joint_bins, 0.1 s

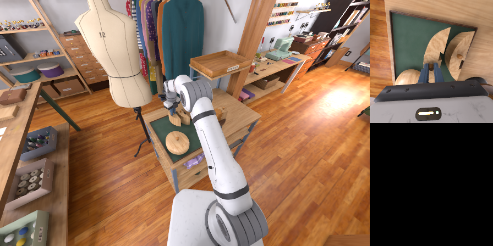R joints -27 53 67 0 61 -25, 671 307 137, 0 0 -100, 79 -62 0, 12. Torso joints 526. Camera 3 158 757, 68 6 -73, 9 -100 0

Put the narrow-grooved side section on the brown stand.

132 120 133 128 131 111 0 128
